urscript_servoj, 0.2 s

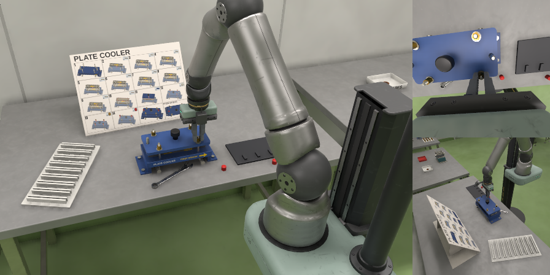R joints 70 33 -12 112 11 36 3, 130 -467 107, 0 0 -100, -100 3 0, 12. Torso joints 573. Camera 461 558 856, -27 -77 -57, -95 32 2
servoj([1.2187, 0.5801, -0.2022, 1.9556, 0.1942, 0.6231, 0.0542])
rq_move(227)
set_torso([0.573])

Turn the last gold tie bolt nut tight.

servoj([1.1048, 0.5977, -0.3422, 1.9552, 0.3179, 0.6404, 0.4662])
rq_move(255)
